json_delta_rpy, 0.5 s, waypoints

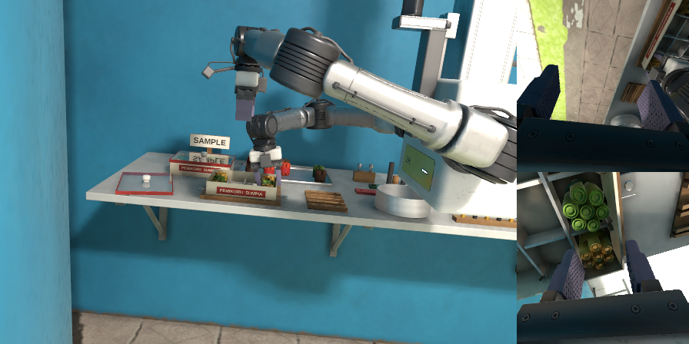R 436 -257 63, -21 0 -98, -98 1 21, 51. L 513 -71 286, 0 0 -100, 0 -100 0, 94. Base. Camera 443 997 407, 2 -97 -24, -100 -4 8

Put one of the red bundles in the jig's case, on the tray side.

{"right": {"position": {"x": -11.7, "y": -55.9, "z": 23.3}, "rotation": {"roll": 0.4, "pitch": -2.9, "yaw": 0.0}}, "left": {"position": {"x": 0.2, "y": 0.0, "z": 0.0}}, "base": {"forward": -0.1, "left": 0.0, "turn_left": 0.0}}
